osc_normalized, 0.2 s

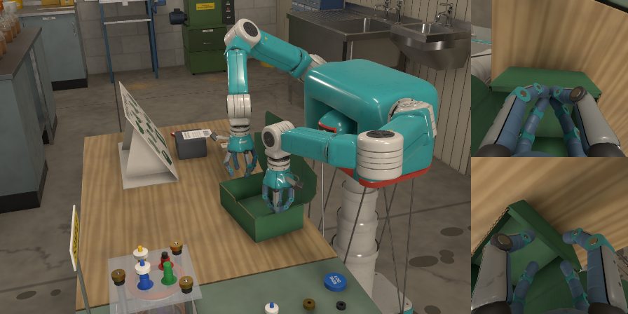R 429 -36 106, -1 1 -100, -100 -8 1, 52, tips 0 -34 125, 32 0 123, 0 31 125, -32 0 123. L 415 192 92, 1 0 -100, 58 81 1, 6, tips 0 9 123, 10 0 123, 0 -10 123, -9 0 124. Base. Camera 911 1197 777, -32 -85 -43, -93 37 -3

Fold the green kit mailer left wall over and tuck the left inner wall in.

[0.054, -0.270, 0.062, -0.001, 0.001, -0.324, -0.30, 0.000, -0.091, -0.003, 0.103, 0.000, 0.000, 0.000, 0.106, -0.005, -0.100, 0.000, 0.000, -0.003, 0.004, 0.104, 0.002, 0.004, 0.000, 0.92, 0.000, 0.000, 0.000, 0.008, 0.000, -0.002, 0.000, 0.000, 0.000, 0.000, 0.000, 0.000, 0.000, 0.000, 0.000]
